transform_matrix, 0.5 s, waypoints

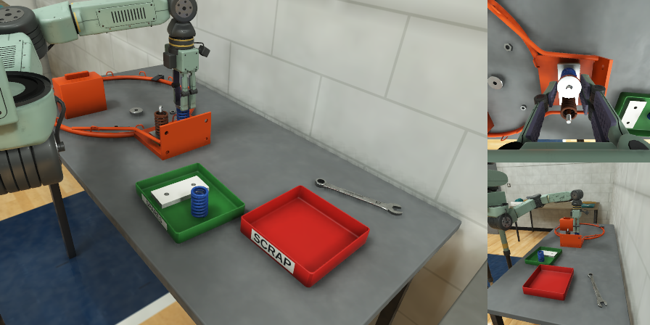R 681 241 120, 0 0 -100, 0 -100 0, 40. Base. Camera 150 -565 536, 59 60 -54, 74 -67 7
matrix: 1.000 -0.002 -0.002 0.681 -0.002 -1.000 -0.001 0.241 -0.002 0.001 -1.000 0.120; gripper: 0.040
base: 0.000 0.000 0.000

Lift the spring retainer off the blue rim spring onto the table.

matrix: 1.000 -0.004 -0.001 0.693 -0.004 -1.000 0.001 0.306 -0.001 -0.001 -1.000 0.142; gripper: 0.034
